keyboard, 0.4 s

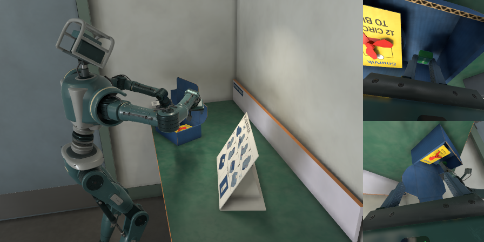R 15 717 1653, -1 71 70, -100 1 -3, 93. L -105 888 1920, 25 95 17, -55 -1 83, 28. Base. Camera 944, -2 42 91, 100 6 0

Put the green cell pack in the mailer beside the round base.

L> f30 w1 x5
